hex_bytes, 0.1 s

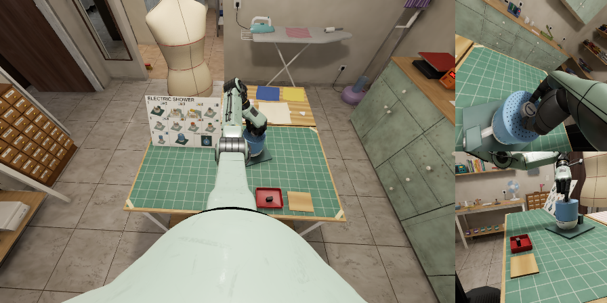R 142 697 625, 1 100 0, 87 -1 -50, 21, tips 18 28 148, 20 83 150, 9 54 76, -13 52 67. Camera 1750, 0 81 58, 100 0 0

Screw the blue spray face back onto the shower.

8017F07F27F28157E8F027D176681A7E889981A800800800800800800
